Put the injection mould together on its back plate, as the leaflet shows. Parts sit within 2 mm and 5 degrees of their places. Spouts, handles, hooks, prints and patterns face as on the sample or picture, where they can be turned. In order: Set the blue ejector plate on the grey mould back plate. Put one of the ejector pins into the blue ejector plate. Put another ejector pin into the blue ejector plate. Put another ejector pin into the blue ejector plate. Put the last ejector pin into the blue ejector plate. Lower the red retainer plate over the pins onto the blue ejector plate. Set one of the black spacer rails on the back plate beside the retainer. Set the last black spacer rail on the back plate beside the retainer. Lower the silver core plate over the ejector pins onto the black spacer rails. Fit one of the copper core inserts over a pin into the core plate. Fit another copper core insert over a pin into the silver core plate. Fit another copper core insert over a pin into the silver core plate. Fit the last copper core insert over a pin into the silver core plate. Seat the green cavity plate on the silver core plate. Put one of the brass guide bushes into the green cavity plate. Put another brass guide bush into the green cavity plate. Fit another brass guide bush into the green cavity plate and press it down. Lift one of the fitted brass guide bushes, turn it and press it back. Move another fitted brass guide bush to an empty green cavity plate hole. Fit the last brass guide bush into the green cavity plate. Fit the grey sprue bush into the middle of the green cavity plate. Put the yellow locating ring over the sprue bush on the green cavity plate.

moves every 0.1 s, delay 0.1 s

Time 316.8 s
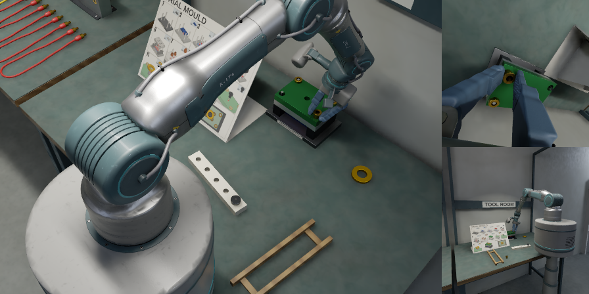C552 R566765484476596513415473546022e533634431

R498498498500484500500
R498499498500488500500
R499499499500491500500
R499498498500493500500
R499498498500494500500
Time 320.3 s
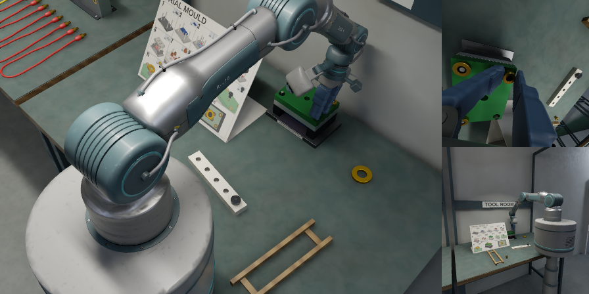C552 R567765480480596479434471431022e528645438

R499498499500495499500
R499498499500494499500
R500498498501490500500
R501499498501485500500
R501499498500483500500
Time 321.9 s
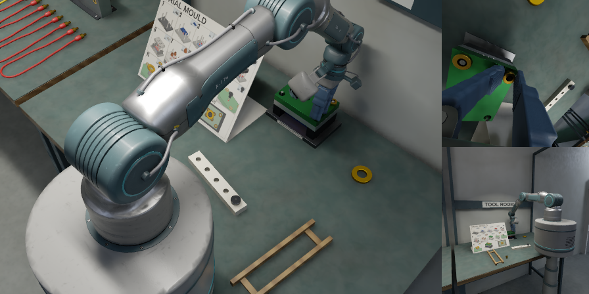C552 R568765480484596477445472421022e527645439

hold
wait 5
R499498498
hold
hold
R499496498
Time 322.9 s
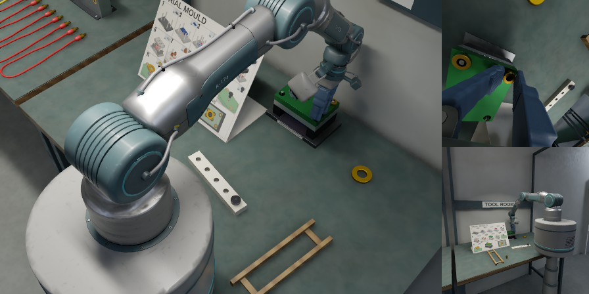C552 R567765480484596477445472421022e527644438

R499493498
R499489498
R499488498
R500490498
R500493499
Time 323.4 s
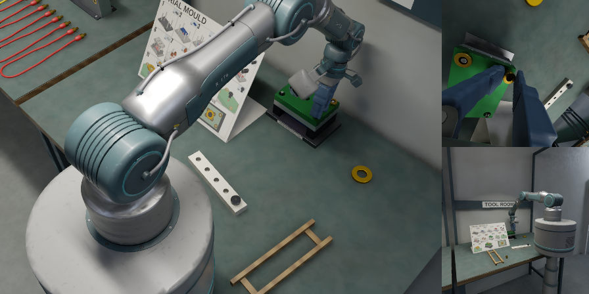C552 R567762480484596477445472421022e527641438

hold
R499497500
hold
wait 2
R499499499
R499500499499500501500
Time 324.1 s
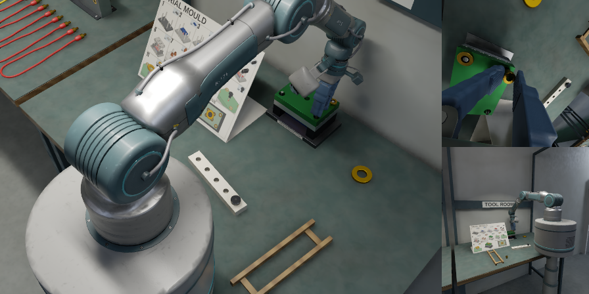C552 R568761480484596477445472421022e527641438

R499501500
R499503500499500501500
R499503500
R498504499
R499503499
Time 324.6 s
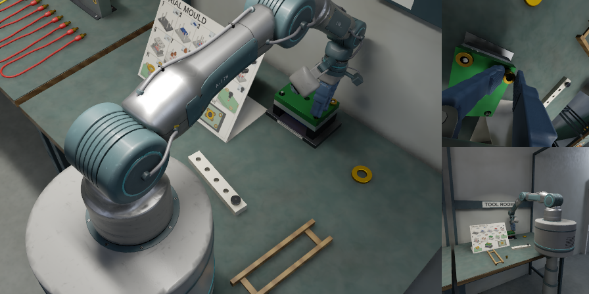C552 R567762480482595476445470422022e527644439

R499502499
R499501499
R499501499
R499501499
hold
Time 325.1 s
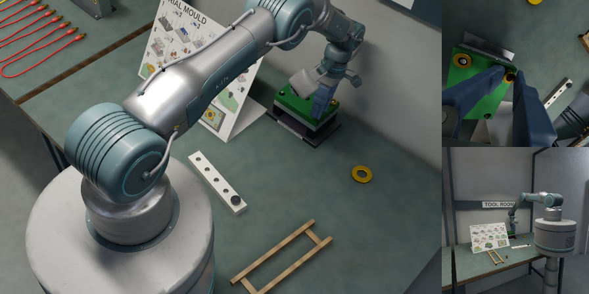C552 R567764480482595476445470422022e527646439

hold
R499499499
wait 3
R500498499500497500500
R500498498500493500500
R500499498500489500500
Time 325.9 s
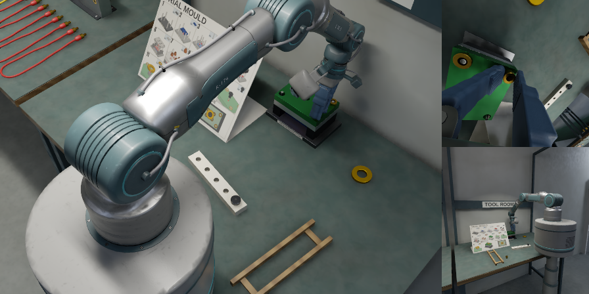C552 R568765480483595475449470420022e527646439

R501499498500486500500
R501498498500484500500
R501498498500483499500
R501498498500483499500
R501498498500483500500
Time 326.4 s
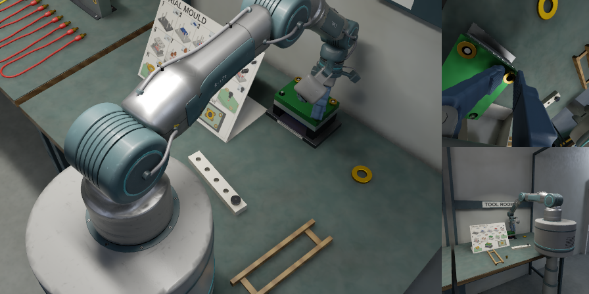C552 R569765480492595471475470408022e525644440

R501499498500483500500
R501499499500483500500
R501499499500483499500
R501498499500483500500
R501498499500483500500
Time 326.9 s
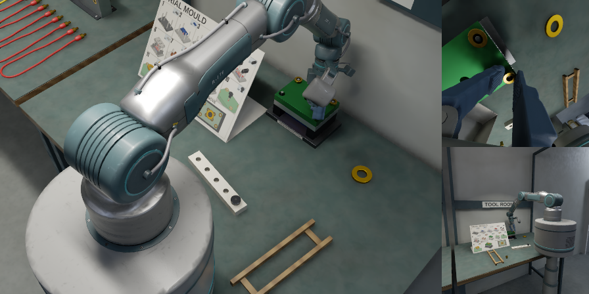C552 R569765480499595470501470405022e523642442

R502498499500484500500
R502499499500484499500
R501498499500484500500
R499499499500503500500
hold
